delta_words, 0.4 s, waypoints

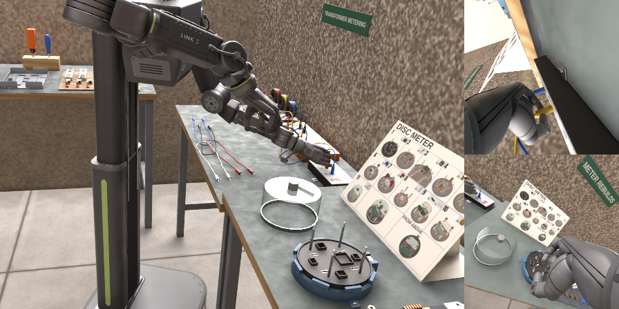R 102 380 994, 0 100 0, 100 0 1, 12, tips 14 22 91, 14 57 92, 5 37 62, -8 34 55, -18 33 50. L 424 676 1516, 87 40 28, -34 9 94, 1, tips 14 -29 90, 15 -48 93, 5 -38 51, -8 -37 46, -19 -35 42. Base. Camera 731, 3 40 91, 100 -8 0

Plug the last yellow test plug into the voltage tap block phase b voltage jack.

R left 1 close 1t500499500i501500500m500500500r500500500l500500500 L right 1 up 3 tipaway 0 close 1t500496498i501507497m500500501r499500502l501501501 B500500500
